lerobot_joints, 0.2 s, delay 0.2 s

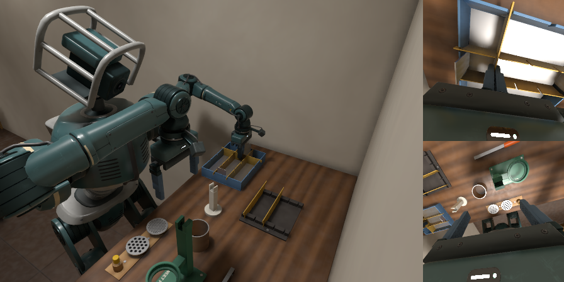R joints 123 19 -87 99 -57 98 -97, 352 -19 307, 0 0 -100, 0 -100 0, 110. L joints 86 119 -99 119 -94 78 5, 210 526 36, 0 0 -100, 9 -100 0, 2. Torso joints 324. Base. Camera 739 -400 741, -51 69 -51, 80 60 1
{"right_j1.pos": 122.8, "right_j2.pos": 18.9, "right_j3.pos": -86.8, "right_j4.pos": 99.1, "right_j5.pos": -56.9, "right_j6.pos": 97.9, "right_j7.pos": -96.5, "right_grip.pos": 100, "left_j1.pos": 85.7, "left_j2.pos": 119.1, "left_j3.pos": -98.6, "left_j4.pos": 119.3, "left_j5.pos": -94.2, "left_j6.pos": 78.3, "left_j7.pos": 5.4, "left_grip.pos": 2, "t1.pos": 324.4, "forward.pos": 0.0, "left.pos": 0.0, "turn_left.pos": 0.0}

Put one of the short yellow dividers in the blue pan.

{"right_j1.pos": 122.8, "right_j2.pos": 18.9, "right_j3.pos": -86.8, "right_j4.pos": 99.1, "right_j5.pos": -56.9, "right_j6.pos": 97.9, "right_j7.pos": -96.5, "right_grip.pos": 100, "left_j1.pos": 85.6, "left_j2.pos": 119.1, "left_j3.pos": -98.9, "left_j4.pos": 119.4, "left_j5.pos": -94.4, "left_j6.pos": 77.8, "left_j7.pos": 5.6, "left_grip.pos": 22, "t1.pos": 324.3, "forward.pos": -0.1, "left.pos": 0.0, "turn_left.pos": 0.0}
